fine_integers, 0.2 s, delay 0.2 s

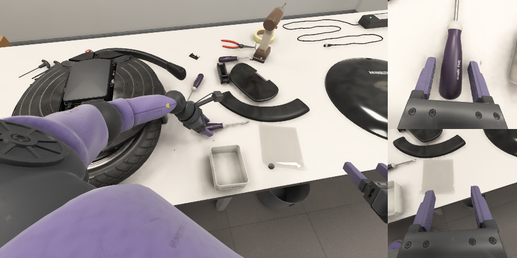R 397 -149 213, 76 42 -50, 52 -85 6, 50. L 418 215 20, 40 -41 -82, -71 -71 0, 46. Camera 92 41 570, 45 32 -84, 58 -82 0
39663,-14915,21258,-24369,-7297,-14393,4990,41797,21533,2024,25809,-10652,8109,4578

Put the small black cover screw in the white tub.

39286,-16670,21607,-25142,-5547,-13976,4990,41809,21527,2033,25810,-10650,8108,4578
